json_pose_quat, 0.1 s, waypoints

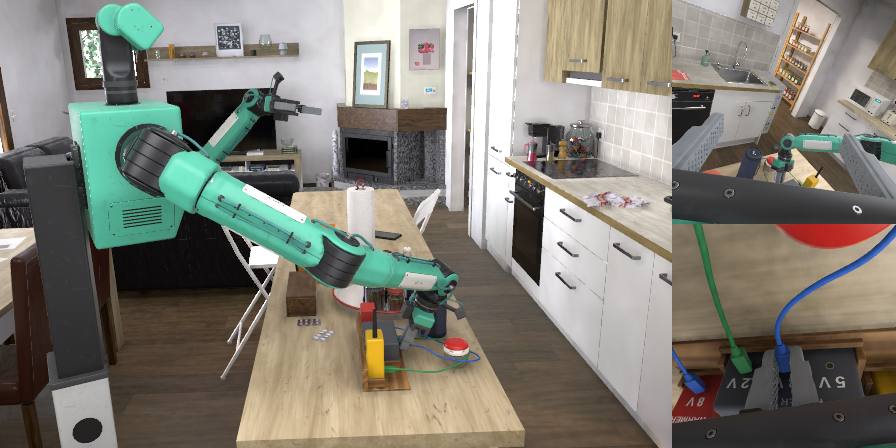R 644 -266 41, -29 30 -91, -44 -88 -15, 12. L 617 239 605, 41 -91 -7, -89 -41 19, 110. Base. Camera -142 -1482 767, 43 86 -27, 89 -45 -3
{"right": {"position": [0.644, -0.266, 0.041], "rotation": [0.119, -0.954, 0.209, 0.180], "gripper": 0.012}, "left": {"position": [0.617, 0.239, 0.605], "rotation": [0.424, 0.649, -0.338, 0.533], "gripper": 0.110}, "base": [0.000, 0.000, 0.000]}

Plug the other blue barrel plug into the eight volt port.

{"right": {"position": [0.642, -0.265, 0.041], "rotation": [0.116, -0.954, 0.207, 0.181], "gripper": 0.027}, "left": {"position": [0.613, 0.239, 0.605], "rotation": [0.424, 0.648, -0.339, 0.534]}, "base": [-0.001, 0.000, 0.000]}
